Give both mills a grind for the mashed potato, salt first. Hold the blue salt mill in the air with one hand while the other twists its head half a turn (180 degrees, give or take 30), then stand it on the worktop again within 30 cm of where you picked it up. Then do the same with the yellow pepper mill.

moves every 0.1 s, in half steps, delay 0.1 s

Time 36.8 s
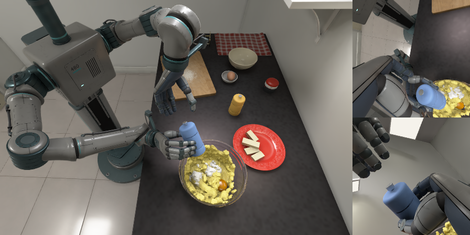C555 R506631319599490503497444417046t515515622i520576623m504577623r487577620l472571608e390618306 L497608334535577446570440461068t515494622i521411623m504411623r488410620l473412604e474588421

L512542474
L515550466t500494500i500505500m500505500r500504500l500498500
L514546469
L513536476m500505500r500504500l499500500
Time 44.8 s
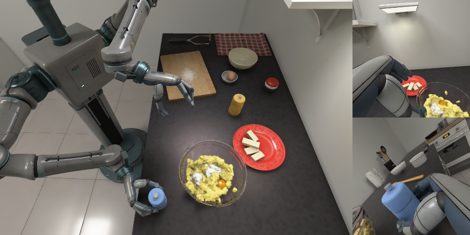C555 R477667281595526481480500402051t516512623i522578623m504579623r488578620l472572608e362621298 L495609334535577447407526476068t515494622i521411623m504411623r488410620l472410604e466570440

Rt499486499i500515499m500514500l500518495
Rt500492500i499510499m500509500
Rt500500501l500506498 L500500500
R498498501t500502500 L503502501t500504500i500496499m500496500r500496500l500497499
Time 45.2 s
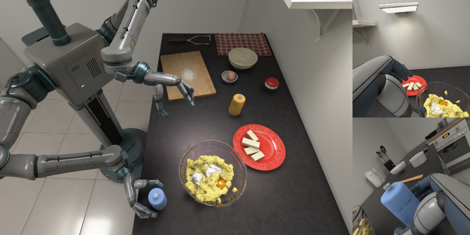C555 R477668281595526481480500402079t515499622i522593622m504593623r488593620l472591604e362622298 L495609334535577447407526476068t515494622i521411623m504411623r488410620l472410604e466570440

R490492502 L510508508500498500500
R479486503t500501500 L521518521
R462474509 L536530539503494501500
R449460513496498502500 L549540552501490502500
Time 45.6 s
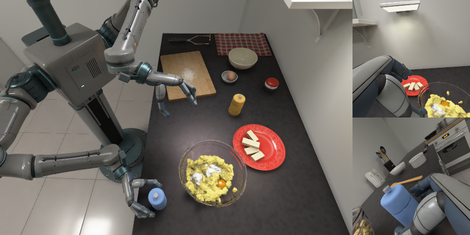C555 R474666281595526481480500402077t515502622i521593622m504593623r488594620l472593603e359621297 L498611336536577447407526475075t515497622i521407622m504407623r488407620l472408603e467570441

R447438514481490507500 L556546564500486500500
R458420513464482512500t500504500i500496501m500496500r500496500l500497501 L558548568500484500500
R474404514445472519500t500510500i500495501m500497500 L560548572497482497500
R491398519432464525500t500504500i500497501m500496500 L560550572496480495500e521522536
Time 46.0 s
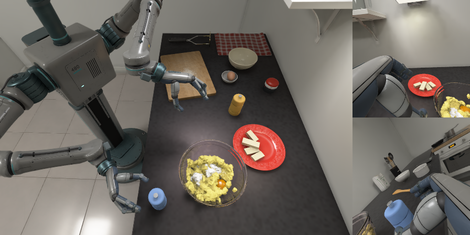C555 R464653284595528484488486402075t515502622i521592622m504593623r488593620l472592603e344618298 L509620350540577451409526466076t515498622i521407622m504407623r488406620l472407603e471573450

R509400529427458527500t500512500i500494501m500496500e444502517 L559548570493478494500
R520404537426456530500t500497500i500499500m499500500r500499500 L561552569488476492500
R531410543427454532500t500508500i500495501m500497500 L561554569484474490500
R541416551429454533500t500494500i500503500m500501500l501499500 L558552568480474490500
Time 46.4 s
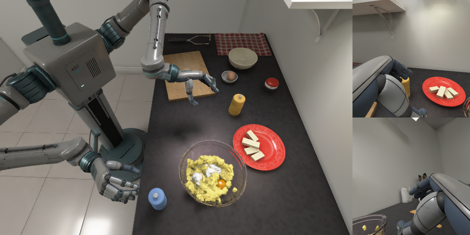C555 R465632291591541494523438425061t515512622i521586623m504588623r488590620l472590604e331616301 L523631366551572453417527451076t515498622i521407622m504407623r488406620l472407603e475578458

R554426559430454535500 L560556567474474488500
R565436565435452537500l500501500 L561558564470476487500
R573444567439452539500l500501500 L563564559465476486500
R576452564439454539500 L563568555459478484500e528558513
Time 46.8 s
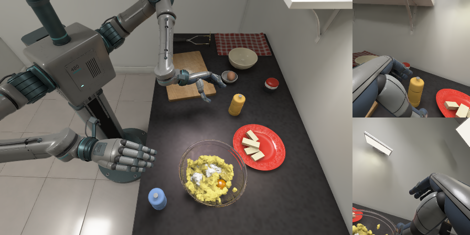C555 R475617303580560498559422478067t515507622i521589623m504589623r488590620l472589604e337604302 L536642380566558452431523431076t515498622i521407622m504407623r488406620l472407603e479585462

R570468551447460538500 L553564544458482486500
R563480541458468537500 L544556533459486488500
R546488527471476529500 L532540516469492490500
R527496516482484517500 L519526509480496494500
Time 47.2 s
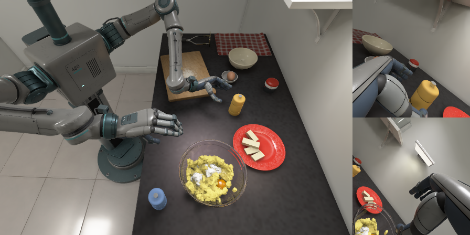C555 R490610315561579492577443528068t515506622i521589623m504589623r488590620l472590604e357573316 L548655390579534449443506418076t515498622i521407622m504407623r488406620l472407603e485597464

R511502506491492509500 L507510501489498496500
L500502500
hold
L500500500
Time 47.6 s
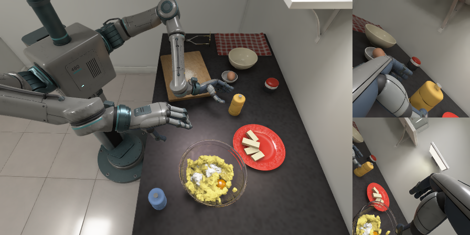C555 R493609317555583489579453539068t515506622i521589623m504589623r488590620l472590604e364568321 L551658391581526447445500416076t515498622i521407622m504407623r488406620l472407603e486600463

L502502499
L508506494
L517510490
L527518483
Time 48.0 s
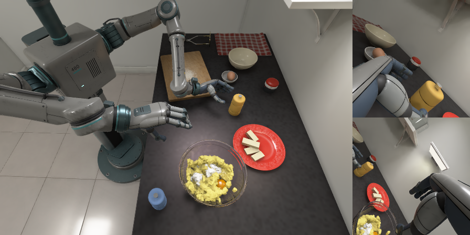C555 R493609318555583489579452539068t515506622i521589623m504589623r488590620l472590604e364568321 L551659391581527447445500416076t515498622i521407622m504407623r488406620l472407603e486601463

L534524478t500496500i500505501m500504500r500504500l500504502
L534524478
L530520479t500496500i500505501m500505500l500504502
L526516484t500497500i500505500m500505500r500504500l500504501
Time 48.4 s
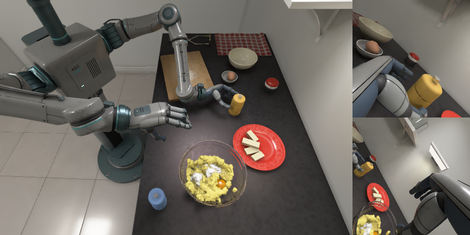C555 R493610317555583489579452539068t515506622i521589623m504589623r488590620l472590604e364568321 L558663387581527447445500416070t515495622i521411623m504410623r488409620l472410604e488605457

L518512487t500497500i500504500m500505500r500504500l500504501
L512508492i500503500m500505500r500504500l500503501
L506506495t500497500i500505500m500505500r500504500l499500500
Lt500497500i500505500m500505500r500504500l500501500
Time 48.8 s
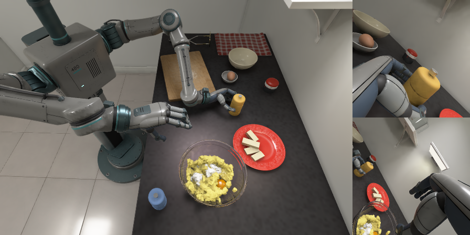C555 R493609317555583489579452539068t515506622i521589623m504589623r488590620l472590604e364568321 L563666384581527447445500416061t515491622i521416623m504415623r488414620l473415605e488608453

L502500499t500496500m500505500r500504500l500502501
Lt500496500i500504500m500506500r500504500l501500500
Lt500496500i500505500m500506500r500505500l500499500
Lt500499500i500505500m500501500r500505500l500503501
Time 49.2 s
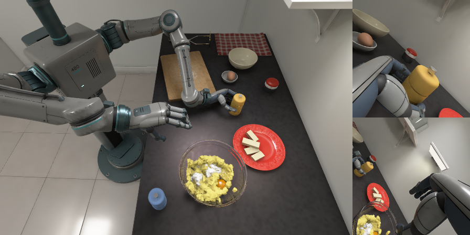C555 R493609317555583489579452539068t515506622i521589623m504589623r488590620l472590604e364568321 L563667383581527447445500416052t515488622i521421623m504421623r488418620l472416606e488608453

Li500501500m500501499r500507500l500506502
Lt501483497i500507499m500506498r500507500l500511502
Lt502466491i500516497m500511497r500505499
Lt504456484i499523496m500513497r500507499
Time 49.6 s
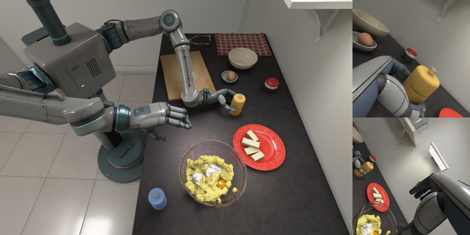C555 R493609317555583489579452539068t515506622i521589623m504589623r488590620l472590604e364568321 L563667383581527447445500416049t516487622i521424623m504423623r488424620l473421607e488608453

Lt503457484i499522496m500513497
Lt503457483i499524495m500515496r500507499l500502500
Lt502458483i500525494
L500500500m501516496
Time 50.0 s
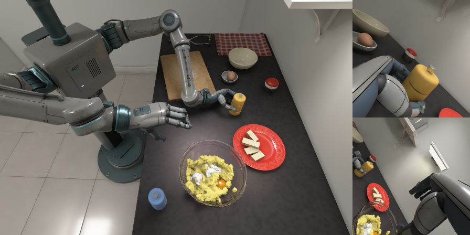C555 R493609317555583489579452539068t515506622i521589623m504589623r488590620l472590604e364568321 L563666383581527447445500416046t517484622i520424623m504423623r487424620l473427608e488608453

L500490500t501458483r501507499
L499476498
L495452494499502498500
L487434486499506494500
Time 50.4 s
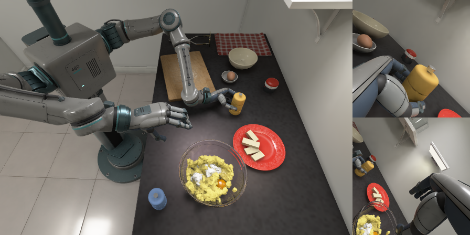C555 R493610317555583489579452539068t515506622i521589623m504589623r488590620l472590604e364568321 L563664383581527447445500416046t517485622i521424623m504424623r487424620l473428608e488607453

L473428471500512485500
L459426455501516478500e492472493
L451438441501518473500e493478479
L445450433500520471500
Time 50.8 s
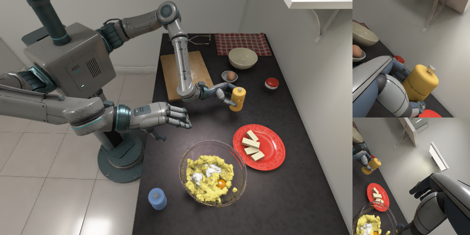C555 R493609318555583489579452539068t515506622i521589623m504589623r488590620l472590604e364568321 L558649377578519441439506421046t517485622i521424623m504424623r488424620l473428608e486600454

L438462428500522471500
L437468426501520473500
L436476424500518476500t500457483i500524495
L435480422499516478500
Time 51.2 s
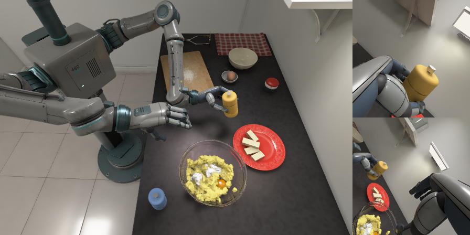C555 R493610317555583489579452539068t515506622i521589623m504589623r488590620l472590604e364568321 L545640361571504429430521431046t517485622i521424623m504424623r488424620l473428608e484596444

L435486422500514480500
L435488422501512482500
L432490421501512482500e476508434
L433492423500512485500
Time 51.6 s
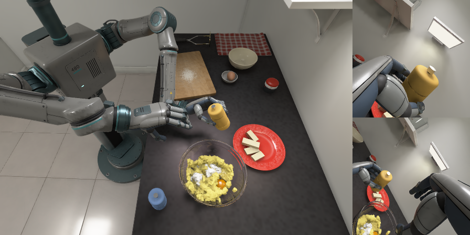C555 R493610317555583489579452539068t515506622i521589623m504589623r488590620l472590604e364568321 L530636343562494422427532439046t515485622i521424623m504423623r488424620l473428608e480595429

L432492419499510487500
L435494422499508489500
L441494430500506491500
L450496444502506495500
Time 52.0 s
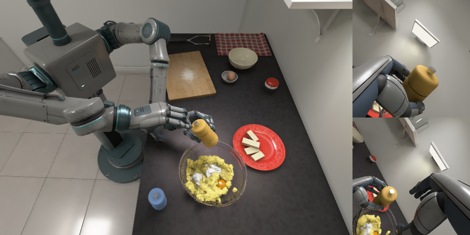C555 R493610317555583489579452539068t515506622i521589623m504589623r488590620l472590604e364568321 L516634325556488418427539445046t515485622i521425623m504423623r488424620l473428608e474598414

L464496460501504497500
L477498473499502498500
L490500487
hold
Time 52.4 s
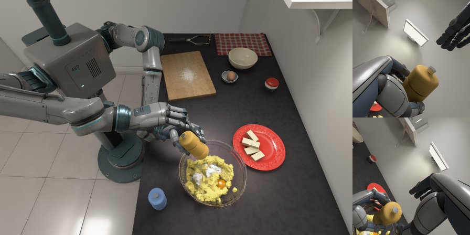C555 R493609317555583489579452539068t515506622i521589623m504589623r488590620l472590604e364568321 L508634315553486416426542447046t515485622i521425623m504423623r488424620l473428608e469600407

hold
hold
R504508500
R512520497
R520536495 Lt503457482i499524495m500515496r500508498
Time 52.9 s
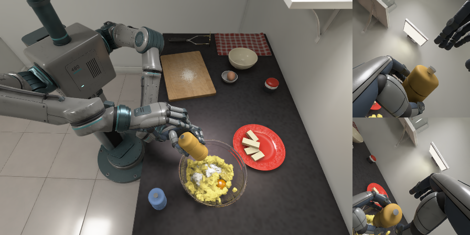C555 R493610318555583489579452539068t515506622i521589623m504589623r488590620l472590604e364569321 L507634315553486416426542447046t515485622i521425623m504423623r488424620l473428608e469600407

R526546494 L500500500
R527546496
R524540495t500506500i500495500m500495500r500496500l500497501
R519534498
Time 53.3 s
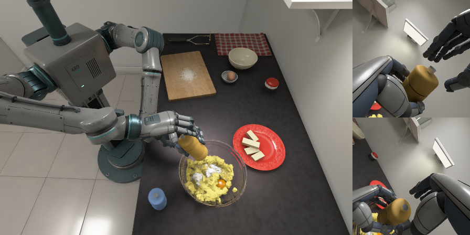C555 R498619316555583489579453539068t515506622i521589623m504589623r488590620l472590604e370573317 L507634315553486416426542447046t515485622i521424623m504423623r487424619l473428608e469600407

R514526498i500495500m500495500r500496500l500497501 Lr501507499
R511516499i500495500m500495500r500496500l500498501
R506512499i500494500m500495500r500496500l500498501
Rt500501500i500494500m500495500r500496500l500497501
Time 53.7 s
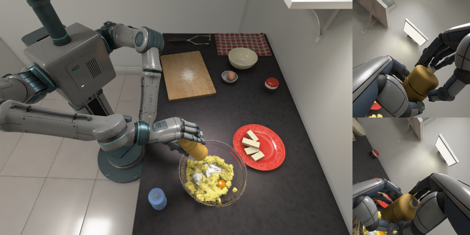C555 R502625316555583489579452539057t515512622i521583623m504583623r488585620l472587605e374577315 L507634315553486416426542447046t515485622i521424623m504423623r488424619l473428608e469600407

R502500499t500502500i500499500m500494500r500496500l500496501
R500500500t500503500m500495500r500495500l500496501
Rt500503500m500494500r500495500l500496501
Rt500504500m500499500r500495500
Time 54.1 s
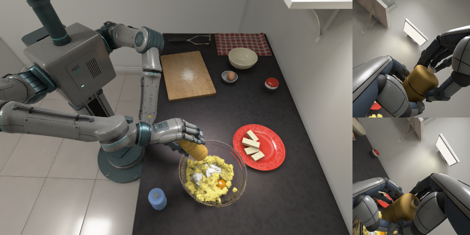C555 R503626316555583489579452539050t515514622i521580623m504577623r488580620l472582606e374578315 L507634315553486416426542447046t515485622i521424623m504423623r488424619l473428608e469600407

Rt500507499i500495500m500497499r500494500l500493501
Rt501523494i499486499m500492498
Rt503537487i499478497m500487496
R500500500503504501500t504540484i499476496m501485496
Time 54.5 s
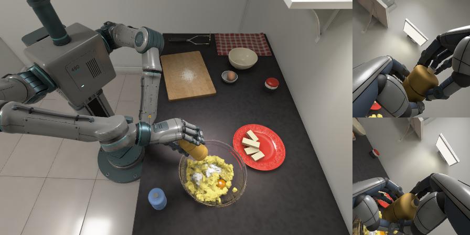C555 R502626316555583489579452539047t515516622i521579623m504577623r488573620l472576607e374578315 L507634315553486416426542447046t515485622i521424623m504423623r488424619l473428608e469600407

R500500500516524497500t504541483i499473495m501482495r500498500l500497500
R501498502532548492500
R501498502541562490500r500498500
R499498503546570490500
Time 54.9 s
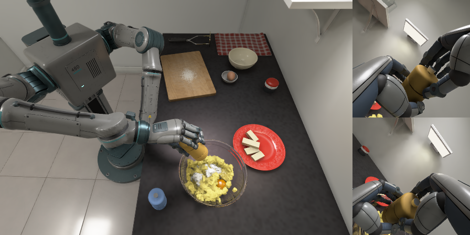C555 R503626316555583490583447518045t515518622i521579623m504576623r488571620l472572607e373575317 L507634315553486416426542447046t515484622i521424623m504423623r488424619l473428608e469600407

R501498502550576488500e526456556
R501498502554582488500
R500498500556586487500e545466569
R500498500558588486500
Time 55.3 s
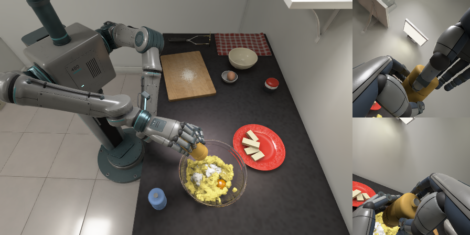C555 R502626316555583490571447452045t515518622i521579623m504576623r488570620l472572607e378566328 L507633315553486416426542447046t515484622i521424623m504423623r488424619l473428608e469600407

R502498499558590486500
R502498499559592486500
R501498502560590487500
R501498502560590487500
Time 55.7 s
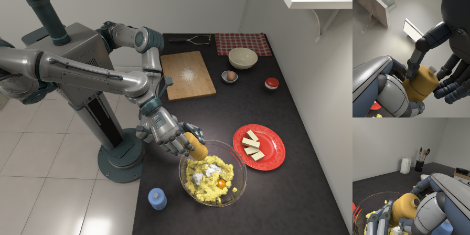C555 R502626316555582489517476404045t514517622i521578623m504576623r488570620l472572607e389565340 L507633315553486416426542447046t515484622i521424623m504423623r488424619l473428608e469600407

R501498502556586487500
R501498502556584487500
R501498502551578487500
R500498500548572489500
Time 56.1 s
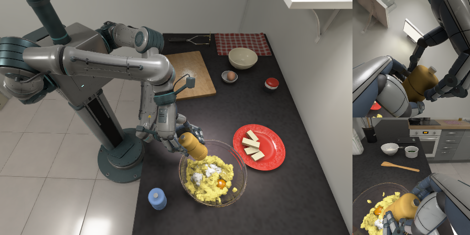C555 R502626316555583489453520414045t514517622i521578623m504576623r488570620l472572607e401572344 L507633315553487416426542447046t515484622i521424623m504423623r488424619l473428608e469600407

R500498500546566490500
R500498500540556490500t504532490i500480497m501487497 L500500500500500500500
R500498500523536494500t501512498i500493500m500496499
Rt500499500i500501500m500501500r500501500l500501500
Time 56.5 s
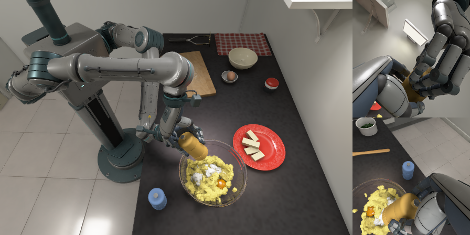C555 R502626317555583490422546457045t515517622i521578623m504576623r488570620l472572607e411583346 L507634315553487416427542447046t515484622i521424623m504423623r488423619l473428608e468600407

R500498500502502499500t500497500i499503500m500503500r500504500l500504500
Rt500496500i499505500m500505500r500506500
Rt501486499i500514499m500515499r500515500l501513498
Rt501489499i500511499m500511499r500515500l501513497
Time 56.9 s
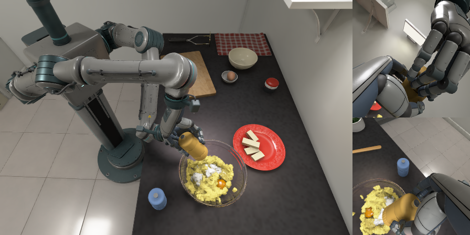C555 R502626317555583489420548464052t514514622i520582623m504579623r488573620l472575607e413585347 L507634315553487416427542447046t515484622i521424623m504423623r488424619l473428608e469600407

Rt500494500i501504500m500506500r500513500l500511497
R498498501t500501500l499506498
R492486502
R482474504i500499500
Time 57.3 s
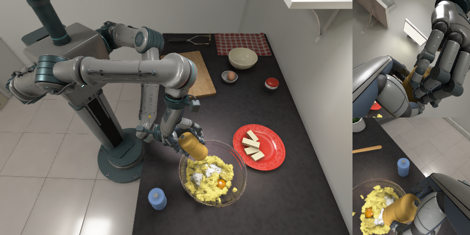C555 R502626317555583489420548464071t515504622i521590623m503590623r488589620l472588604e413584346 L507634315553487416426542447046t515484622i521424623m504423623r488424619l473428608e469600407

R470456507
R460442508 L501498502
R462444509 L509498514
R470456507 L522500529501498502500
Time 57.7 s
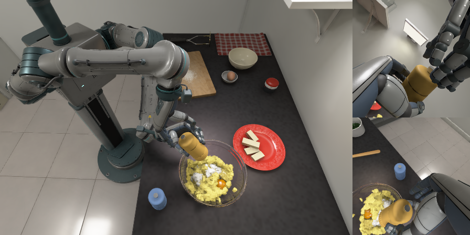C555 R496617318555583489420548464069t515505622i521589623m503589623r488590620l472590604e407577346 L508634315553487416426542447046t515484622i521424623m504423623r488424619l473428608e469600407

R485476505 L543504550500496504500
L560504567499494507500e536488554
L566504575501494511500
L568506579500492513500
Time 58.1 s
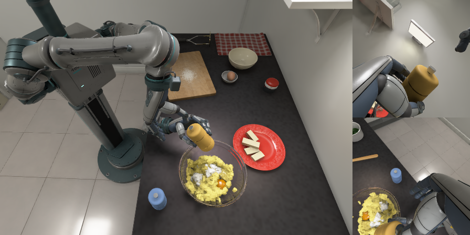C555 R492611318555583490420548464069t515506622i521589623m503589623r488590620l472590604e403573346 L516634325556488418427540445046t515484622i521424623m504423623r488424619l473428608e474598415

L568506581500490513500
L568508581500488513500
L568510581499486518500
L568512581500484520500
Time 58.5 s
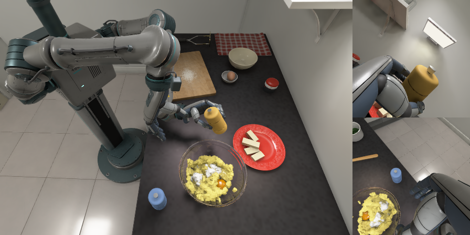C555 R492611319555583490420548464069t515506622i521589623m503589623r488590620l472590604e403573346 L530636343562494422427532440046t515484622i521424623m504423623r488424619l473428608e480595429

R500500500 L566516580499484522500e522508571
L566520580499482522500t502457482m502515497r500506499e519512570
L565526578500480524500
L563532574499480527500
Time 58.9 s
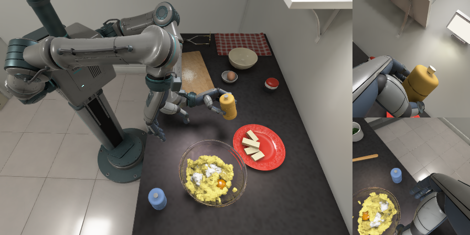C555 R492611318555583490420548464069t515506622i521589623m503589623r488590620l472590604e403573346 L545640361571504430431520431046t515484622i521424623m504423623r488423619l473428608e485596445

L561544569498480529500
L553554561500480529500
L542558547500482524500
L529560533499486518500
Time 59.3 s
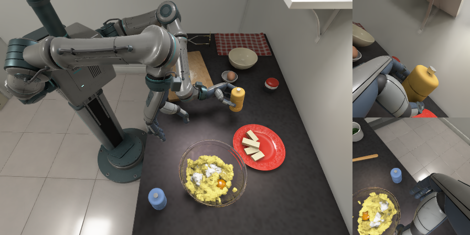C555 R492611319555583490420548464069t515506622i521589623m503589623r488590620l472590604e403573346 L558650377579519441439506421046t514484622i521424623m505423624r488423619l473428608e487600454

L516558519501492511500
L510550511
L504536505501498502500
L499524503t502466489i499519497m500512497r500505499
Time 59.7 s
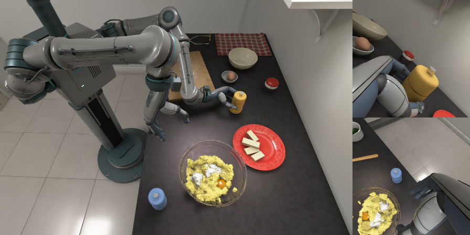C555 R492611318555583489420548464069t515506622i521589623m503589623r488590620l472590604e403573346 L563663382580526447445500417046t514484622i521424623m505423624r488423619l473428608e488606454

L498514501t500488498i500506499m500504499r500502500
Lt500501500i500499500m500499500r500499500l500499500
Lt500503500i500497500m500497500r500497500l500497500
L500502500t500504499i500495500m500495500r500495500l500495500
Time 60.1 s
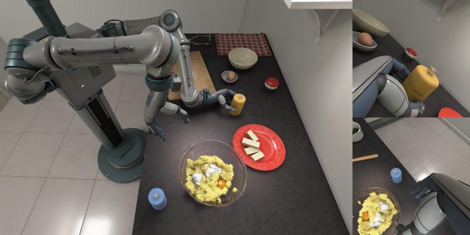C555 R492611318555583489420548464069t515506622i521589623m503589623r488590620l472590604e403573346 L563666383581527447445500416049t515486623i521423623m505422624r488422620l473428608e488608452

Lt500515498i500486499m500484499r500484500l500482496
Lt500514499i500484498m500486499r500486500
Lt500508500i500490499m499491499r500491500
L498498501t500503500i500494499m499495499r500495500l500492497
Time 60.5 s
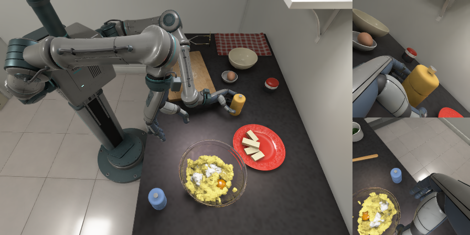C555 R492611318555583489420548464069t515506622i521589623m503589623r488590620l472590604e403573346 L563667383581527447445500416074t515499621i521410622m505409623r488409620l472413605e488608452

L493494503t500503500i500496499m499495500r500495500l499493497
L485488509
L475476518e496484530
L465464525
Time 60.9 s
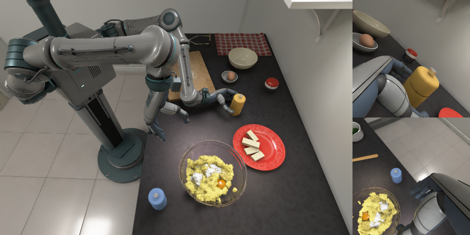C555 R492611318555583490420548464069t515506622i521589623m503589623r488590620l472590604e403573346 L561665384581527447445500416085t515503622i521403621m504402623r488403620l472404601e488606454

L455450532
L448440535
L449442533
L458450528
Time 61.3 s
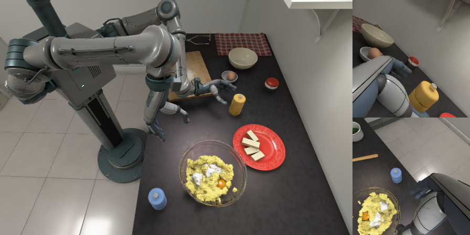C555 R492611318555583490420548464069t515506622i521589623m503589623r488590620l472590604e403573346 L552655390580527447445500416086t515503622i521403621m504402623r488402620l472403601e485599464

L470466521
L482480513
hold
L498498501
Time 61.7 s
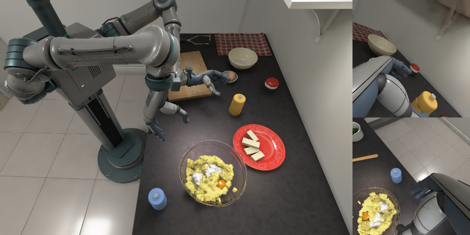C555 R492611319555583490420548464069t515506622i521589623m503589623r488590620l472590604e403573346 L545647395580527447445500417086t515503622i521403621m504402623r488402620l472403601e482595471

L500500500
hold
hold
hold
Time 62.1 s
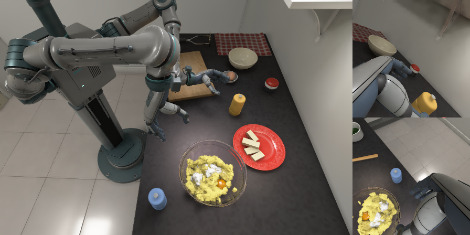C555 R492611318555583490420548464069t515506622i521589623m503589623r488590620l472590604e403573346 L544647395581527447445500416086t515503622i521403621m504402623r488402620l472403601e482595471

hold
hold
hold
hold
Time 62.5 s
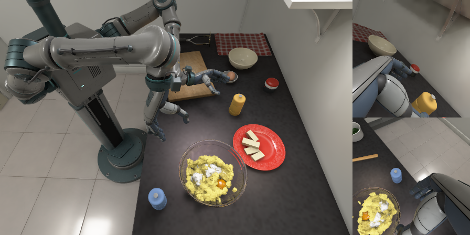C555 R492611318555583489420548464069t515506622i521589623m503589623r488590620l472590604e403573346 L544647395581527447445500416086t515503622i521403621m504402623r488402620l472403601e482595471

hold
hold
hold
hold
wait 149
done
